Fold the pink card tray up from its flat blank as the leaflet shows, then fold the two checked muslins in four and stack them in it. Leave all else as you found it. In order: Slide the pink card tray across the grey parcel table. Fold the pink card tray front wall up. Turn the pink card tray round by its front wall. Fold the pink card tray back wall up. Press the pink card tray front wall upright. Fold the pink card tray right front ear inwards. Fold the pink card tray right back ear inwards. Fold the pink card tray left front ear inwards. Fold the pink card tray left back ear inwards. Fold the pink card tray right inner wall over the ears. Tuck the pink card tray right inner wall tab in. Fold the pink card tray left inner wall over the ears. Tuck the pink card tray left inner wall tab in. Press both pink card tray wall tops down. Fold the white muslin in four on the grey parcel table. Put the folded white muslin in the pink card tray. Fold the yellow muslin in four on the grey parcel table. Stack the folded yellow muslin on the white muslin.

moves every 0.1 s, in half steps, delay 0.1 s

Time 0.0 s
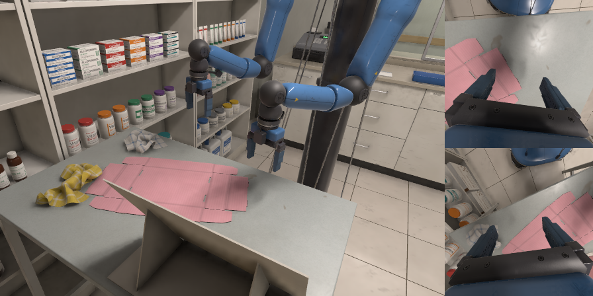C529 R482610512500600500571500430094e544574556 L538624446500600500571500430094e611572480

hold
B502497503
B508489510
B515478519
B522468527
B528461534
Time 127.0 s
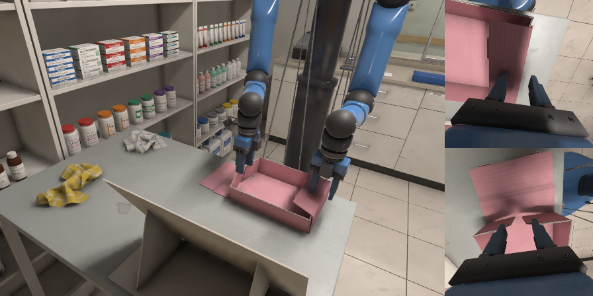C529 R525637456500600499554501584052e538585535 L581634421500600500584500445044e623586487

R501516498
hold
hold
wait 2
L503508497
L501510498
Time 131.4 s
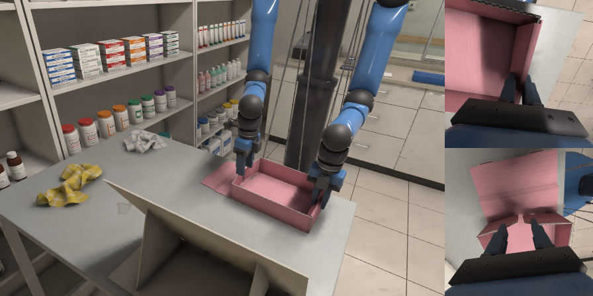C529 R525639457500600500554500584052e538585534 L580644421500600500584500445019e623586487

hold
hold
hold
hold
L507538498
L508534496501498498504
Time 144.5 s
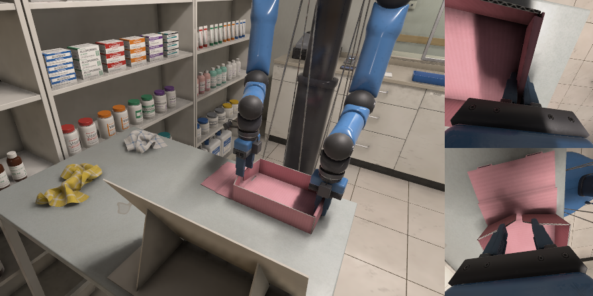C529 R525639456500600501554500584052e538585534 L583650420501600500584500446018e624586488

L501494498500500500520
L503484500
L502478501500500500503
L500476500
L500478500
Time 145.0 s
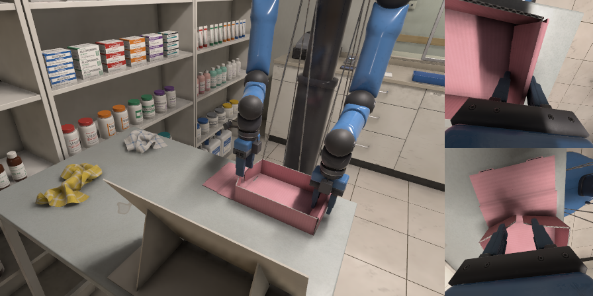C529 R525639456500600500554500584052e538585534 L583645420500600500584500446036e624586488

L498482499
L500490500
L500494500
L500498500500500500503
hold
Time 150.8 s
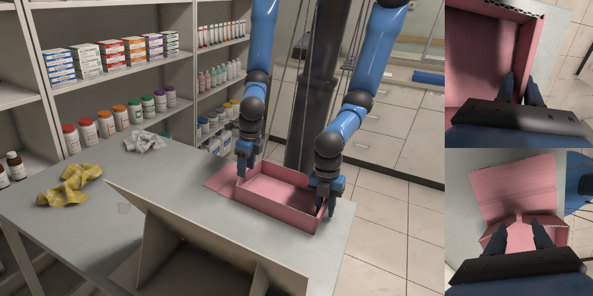C529 R526640456500600501554500584052e539585534 L586650418515599491583483447026e623586489

L498500499500500500475
hold
hold
hold
hold
L503502500
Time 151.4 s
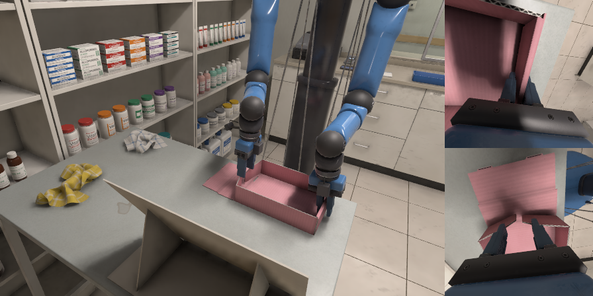C529 R526640455500600500554500584052e539584534 L585650418512599492583485447017e623586488

hold
hold
hold
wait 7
L504506498
L504508498
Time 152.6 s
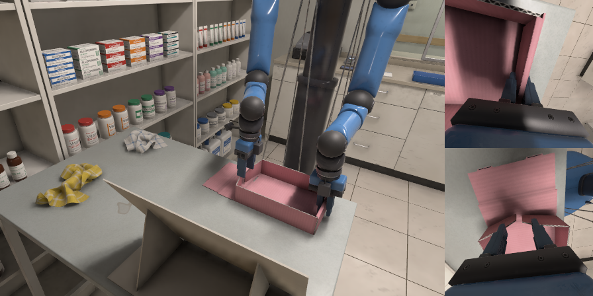C529 R526640455500600500554500584052e539585534 L585650418511599493583487446016e623586488

L504510498
L503512500
L503512500
L503516500
L503518500
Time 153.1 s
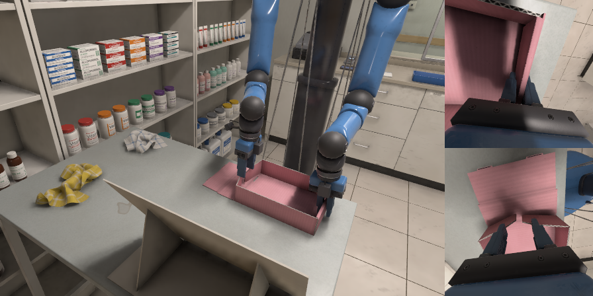C529 R526640456500600500554500584052e539584534 L585650418511599493584487446016e623586488

L503522500
L503524500
hold
L503526500
hold
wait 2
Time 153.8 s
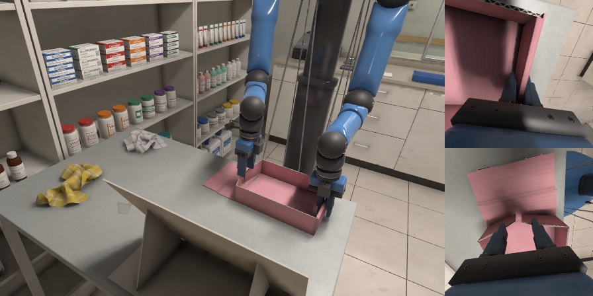C529 R527640456500600500554500584052e539584534 L585650418511599493583487446017e623586488

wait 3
L503526500
L503528500
L503530500
L503532500
L503536500
L503538500
hold
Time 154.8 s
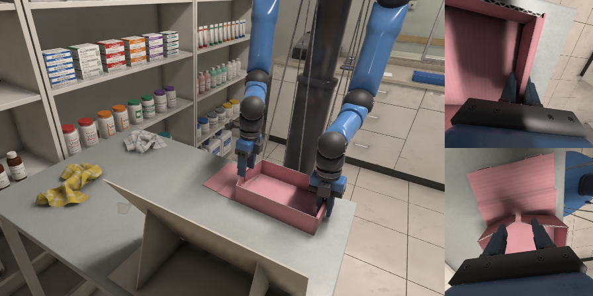C529 R527640456500600500554500584052e539584534 L585651418511599492583487447017e623586488

L504536501
hold
hold
hold
hold
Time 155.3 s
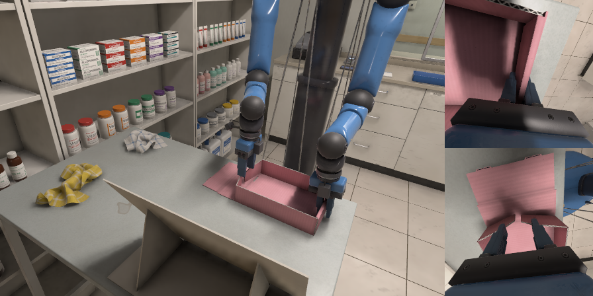C529 R527640456500600500554500584052e539585534 L585651418510599492584487447017e623586488

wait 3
L504530501
L504526501
L504520501
L504514501
L504508501
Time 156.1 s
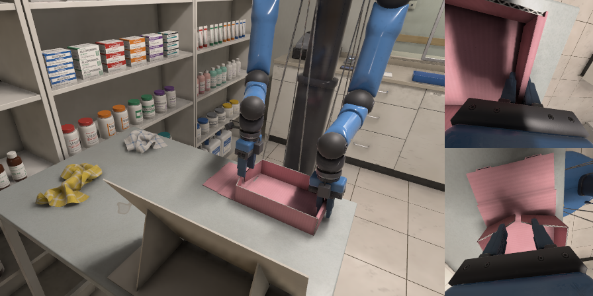C529 R527640456500600501554499584052e539585534 L585651418510599492584487447017e623586488

L504506501496500489510
hold
hold
hold
hold
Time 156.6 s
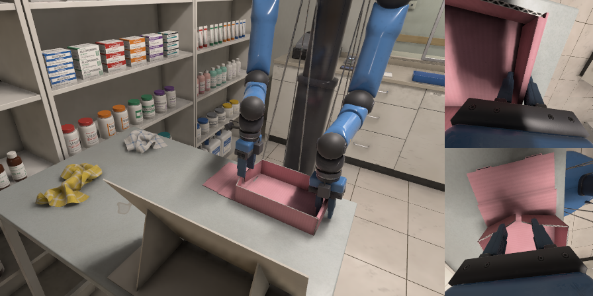C529 R526640456500600501554500584052e539585534 L586652418513599491583485447027e623586489

L500500500
hold
hold
L500500500
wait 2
L499490502500500500504
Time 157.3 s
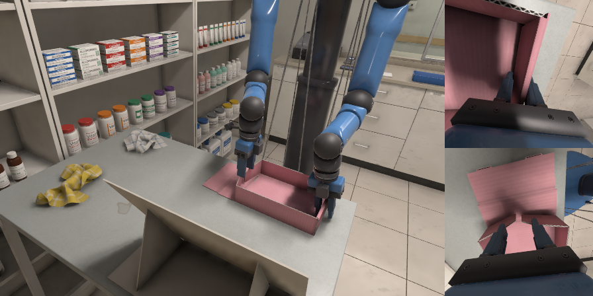C529 R526640456500600501554500584052e539585534 L586651418515598490583482447027e623586489

L496478502500500500507
L495464503
L493454505
L491452505
L492454504
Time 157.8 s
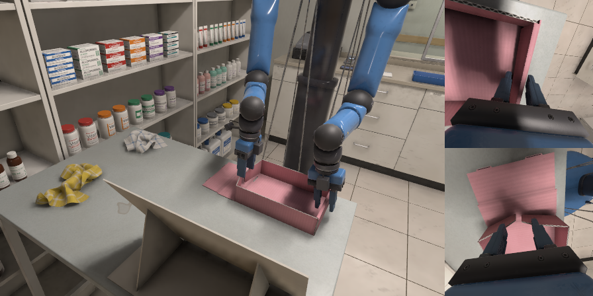C529 R526640455500600500554500584052e539585534 L584642419515598490583482447034e623586489

L495462503
L496472502502500501476
L497484500
L500496500501500498466
L500502500
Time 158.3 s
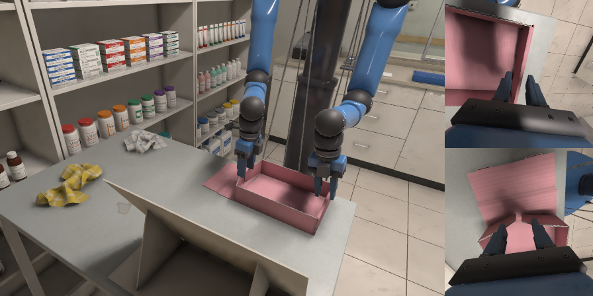C529 R526640455500600500554500584052e539585534 L583634420515598491583483447010e622586489

L500504500500500500500
hold
hold
hold
L500504500
L500506500
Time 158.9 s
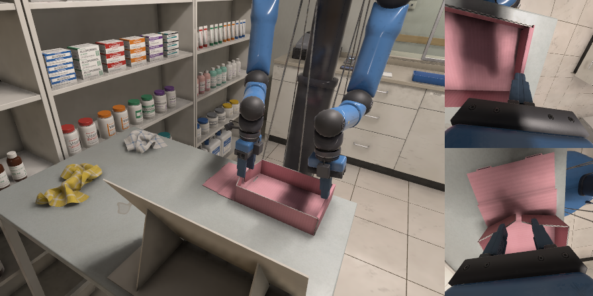C529 R526640455500600500554500584052e539585534 L583635420515598491583483447000e622586489

L500508500
L500512500
L500512500
L498510499
L498510499
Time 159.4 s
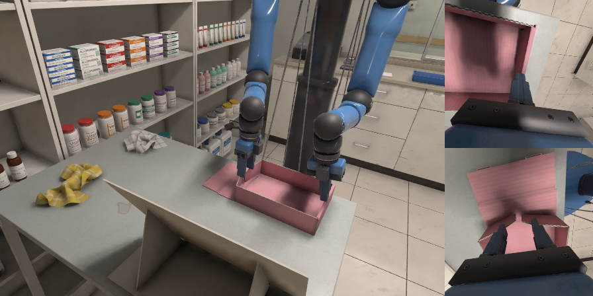C529 R526640455500600500554500584052e539584534 L583637420515598491583483447000e622586489

L498512499
L500514500
L500518500
L500520500
L501520498
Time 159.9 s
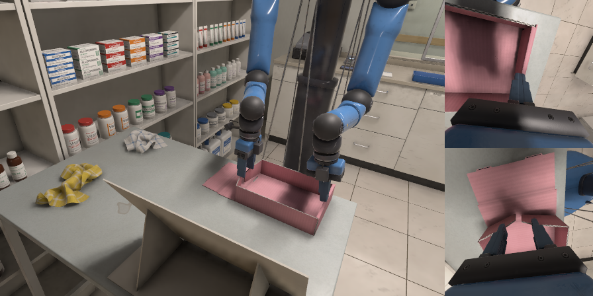C529 R526640456500600500554500584052e539584534 L583638420515598490583482447000e622586489

hold
hold
hold
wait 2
R500490497500500500495 L501508498
R500476497500500500489 L501498498502500501532
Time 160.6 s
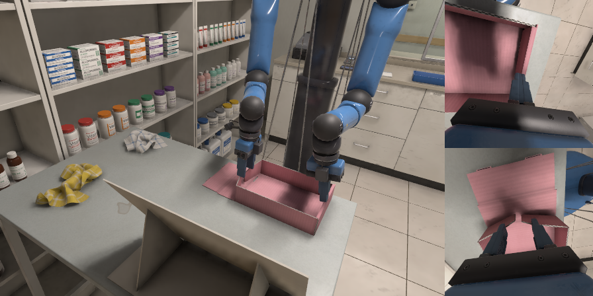C529 R526639456500600500554500584052e539585534 L583638420515598490583482447000e622586489

R496466499501504496500 L501490498
R492466504501510493494 L501484498
R487478510503518490500 L500484500500500503500
R481492513504524485497 L502492501503500505500
R480498512503528484500 L504496498505500507500
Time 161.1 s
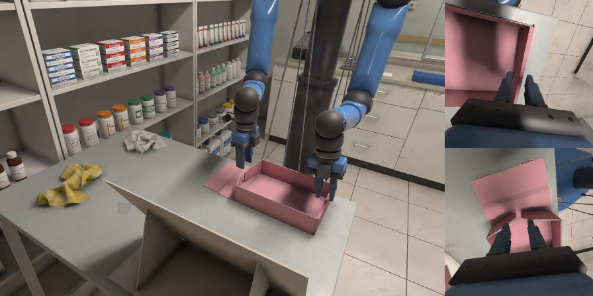C529 R523632457508600502564493576033e536584533 L583635420513599492583485447032e622586489

R480500512503528484496 L503498497505500509500
R480500512503526484500 L503504497507500511500
R481498510503526484496 L503512500508500512500
R481498510506528484500 L503514500507500511500
R480498512506528484496 L503516500505500509500
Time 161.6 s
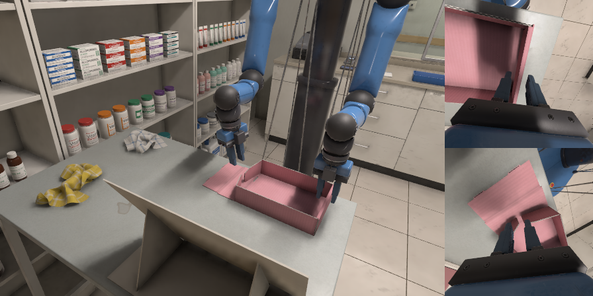C529 R518632460524597501580479556025e532584534 L584637419503600498584497446032e624586488

R480498512503526484500 L500530500505500507500
R478498511503526484496 L500542500502500501497
R478498511503526484500 L500546500
R480498509503526484497 L499546502500500500496
R481498510503528484500 L500536500
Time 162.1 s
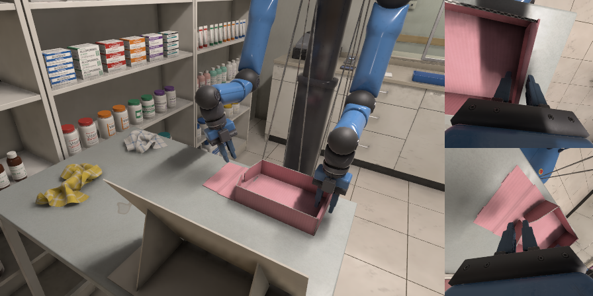C529 R512632463539592496587465533014e528584535 L584648419500600500584500446032e624586488

R480496509504528485496 L500524500
R480496509504526485500 L502512501500500500486
R480498509503526484500 L502504501500500500472
R478506511504526483500
R477512512504526483500
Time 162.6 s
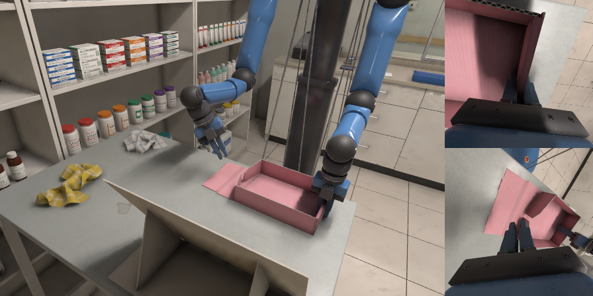C529 R506632466551585487586450509010e524584537 L584651419500600501584500446013e624586488

R475516511503528484500 L500500500
R475520508503528484497
R474522510504526485500
R474520510504526485500
R475520511503526484500
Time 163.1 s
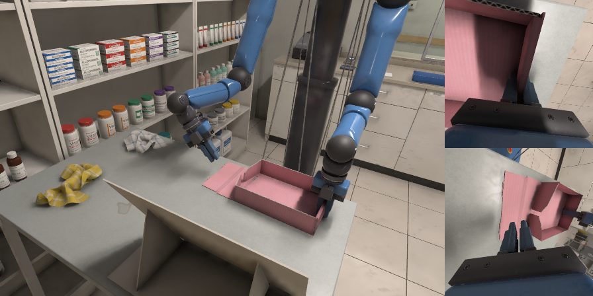C529 R498638468559576474575436483007e520583539 L584651419500600501584500446013e624586488

R474520510503528484500
R474520510503528484500 L498500499
R474522510503526487500 L497500495500500503500
R481528507505522488500 L495500491502500504500
R489534504503516490500 L492500488503500505500
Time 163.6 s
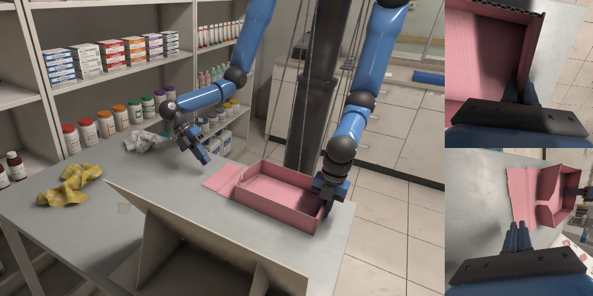C529 R492643471562570463560428465005e516582541 L584651418499600501584502446013e624586486

R497534497501508496504 L493500486505500507500
R504530495500502500504 L493498486505500507500
R505516497500500500504 L493498489503500505500
R503504500500500500504 L493498489503500505500
L495498491503500505500
